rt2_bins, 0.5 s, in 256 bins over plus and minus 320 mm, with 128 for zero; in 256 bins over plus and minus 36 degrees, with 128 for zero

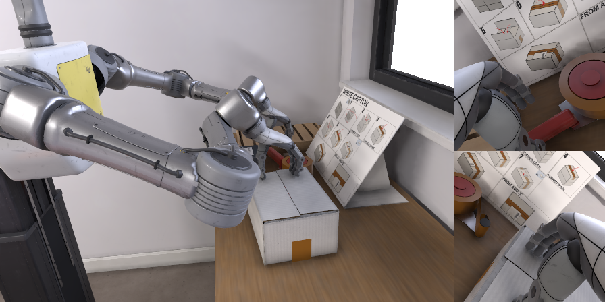R 592 14 940, 0 0 -100, 99 14 0, 72, tips 11 7 134, 25 96 135, 6 94 135, -11 97 131. L 664 350 893, -8 -2 -100, -97 -22 9, 56, tips 13 -15 134, 25 -86 136, 6 -87 135, -11 -87 131. Base. Camera 429 -822 1365, 3 92 -38, 99 -7 -9

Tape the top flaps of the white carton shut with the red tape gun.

0 128 128 128 128 128 128 64 128 127 128 128 128 128 128 129 128 128 128 128 128 127 128 128 128 128 118 128 128 128 128 128 128 128 128 128 128 128 128 128 128 128
